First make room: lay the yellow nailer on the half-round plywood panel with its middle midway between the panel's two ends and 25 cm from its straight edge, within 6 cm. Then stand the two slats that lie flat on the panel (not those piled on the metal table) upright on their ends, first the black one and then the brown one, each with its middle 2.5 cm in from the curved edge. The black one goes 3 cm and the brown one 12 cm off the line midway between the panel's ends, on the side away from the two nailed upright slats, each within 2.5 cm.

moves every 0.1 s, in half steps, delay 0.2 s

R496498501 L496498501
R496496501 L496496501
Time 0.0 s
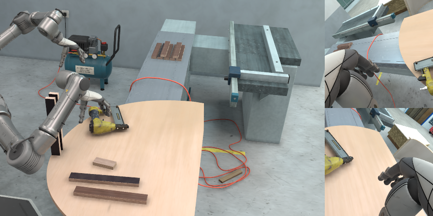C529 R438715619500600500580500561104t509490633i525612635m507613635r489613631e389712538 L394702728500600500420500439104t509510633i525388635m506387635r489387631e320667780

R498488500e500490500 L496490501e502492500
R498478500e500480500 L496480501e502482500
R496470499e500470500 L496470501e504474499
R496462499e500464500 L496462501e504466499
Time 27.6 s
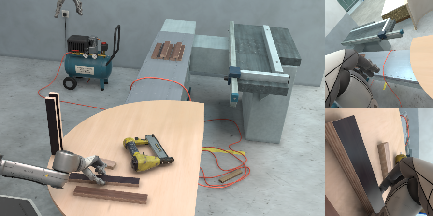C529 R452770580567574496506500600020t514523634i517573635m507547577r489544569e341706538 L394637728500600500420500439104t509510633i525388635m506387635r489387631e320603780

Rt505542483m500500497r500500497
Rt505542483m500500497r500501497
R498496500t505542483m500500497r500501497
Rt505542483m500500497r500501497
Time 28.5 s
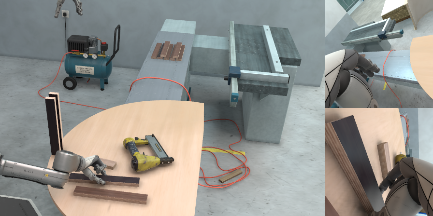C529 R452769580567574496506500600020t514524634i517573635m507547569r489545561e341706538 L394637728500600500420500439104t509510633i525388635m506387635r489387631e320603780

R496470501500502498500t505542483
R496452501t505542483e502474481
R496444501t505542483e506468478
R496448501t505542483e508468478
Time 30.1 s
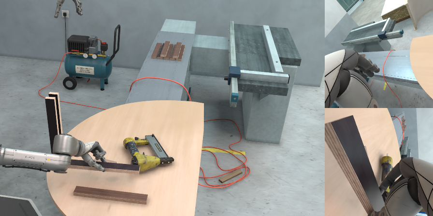C529 R452752582564577495507501600020t514524634i517573635m507548568r489546560e343692530 L394637728500600500420500439104t509510633i525388635m506387635r489387631e320603780

R495416556499496537500t505542483e591396494
R493418557500496539500t505542483
R491420557500496539500t505542483
R490428559500496539500t505542483
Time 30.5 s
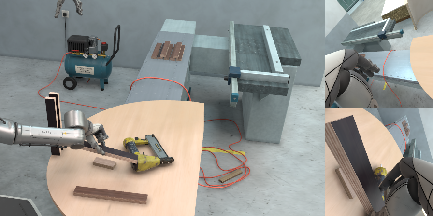C529 R451737593543590496504503600020t514524634i517574635m507548568r489546560e360670525 L394637728500600500420500439104t509510633i525388635m506387635r489387631e320603780

R488436560500496539500t505542483
R486444560500496539500t505542483
R484452560500496539500t505542483
R481460559500498539500t505542483
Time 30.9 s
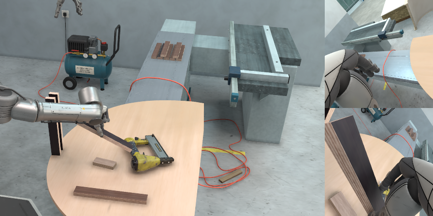C529 R448725604519598496501504600020t514524634i517574635m507548568r489546560e377653530 L394637728500600500421500439104t509510633i525388635m506387635r489387631e320603780

R479468559500498539500t505542483e560512545 Le505502497
R475478560502496538500t505542483
R472488563502496538500t505542483
R468498564499496537500t505542483
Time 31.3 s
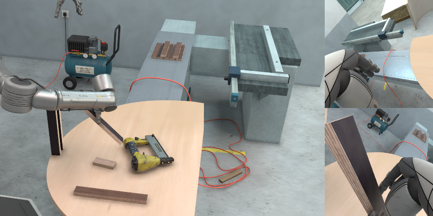C529 R443716619487599495497505600020t514524634i517573635m507548568r489546560e391649539 L394637729500600500421500439104t509510633i525388635m506387635r489387631e320603780

R466506564499496537500t505542483
R464512564499498537500t505542483
R462516565499498537500t505542483
R458518564500496539500t505542483
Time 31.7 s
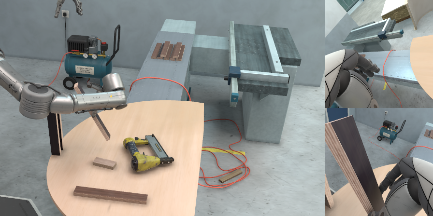C529 R436717632459591494493504600020t514524634i517573635m507548568r489546560e401660549 L394637728500600500421500439104t509510633i525388635m506387635r489387631e320603780

R452522563500496539500t505542483
R439524559501494533500t505542483
R421524551500492529500t505542483
R405522536500490520500t505542483e491548516
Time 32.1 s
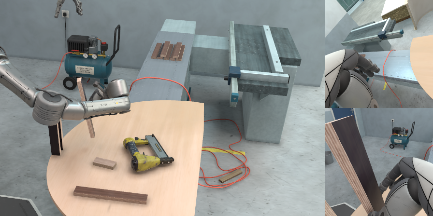C529 R426721646435575492489502599020t514524634i517573635m507548568r489546560e407673561 L394637729500600500421500439104t509510633i525388635m506387635r489387631e320603780

R399522516500490510500t505542482e481536498
R411522504500492502500t505542482
R433526499500494500500t505542483
R457528499500496500500t504542483
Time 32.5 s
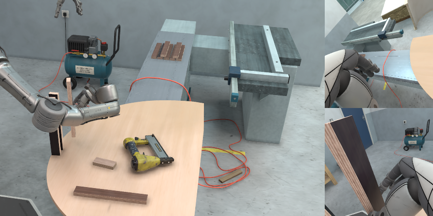C529 R406726652427567486481500598020t514525634i517574635m507548568r489546560e406682564 L394637729500600500420500439104t509510633i525388635m506387635r489387631e320603780

R482524500t504542483
R494518501t504542483
Rt504542483
Rt504542483
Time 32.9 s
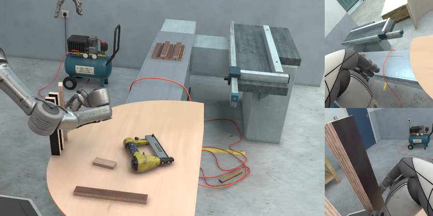C529 R399732652427567484479500598020t514525634i517574635m507548568r489546560e403685562 L394637728500600500420500439104t509510633i525388635m506387635r489387631e320603780

Rt504542483
Rt504542483
R496500501500498500500t503535487i505464485
R498504500t502527492i504471490
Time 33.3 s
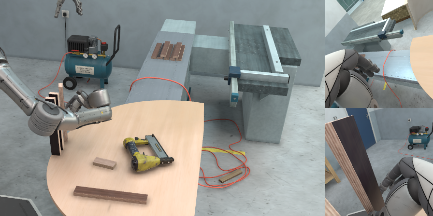C529 R399733652427567484479500598020t514525634i517574635m507548568r489546560e403686563 L394637728500600500420500439104t509510633i525388635m506387635r489387631e320602780

R498508500500500502500t501523494i503476493
R498508500t501520495i501479494
R498508498t501517496i500482495
R496508499t501516497i501484496
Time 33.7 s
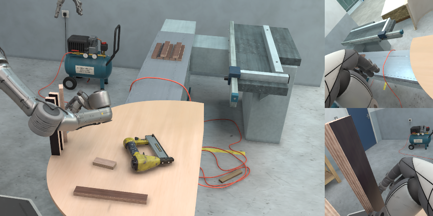C529 R399734652427566484478500598021t514524634i518574636m507548568r489546560e403687563 L394637729500600500420500439104t509510633i525388635m506387635r489387631e320602780

R496508501t501515497i502485496
R498496500t501514497i502486497
Rt500514497
R496498501t500514497
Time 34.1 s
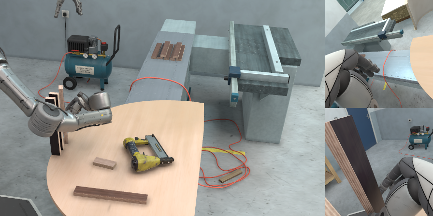C529 R399735652427566484478500598022t514523634i517573635m507548568r489546560e403688564 L394637728500600500420500439104t509510633i525388635m506387635r489387631e320602780

Rt500514497
Rt500514497
Rt500514497
Rt500513498i501487497
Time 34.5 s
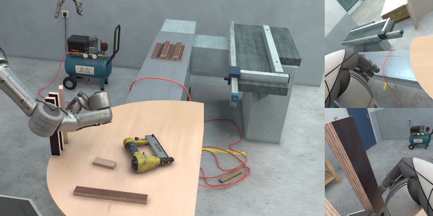C529 R399735652427566484478500598022t514523634i517574636m507548568r489546560e403688564 L394637728500600500420500439104t509510633i525388635m506387635r489387631e320603780

R496500501t500513498
R498502500t500513498i501488497
Rt500513497
Rt500513497
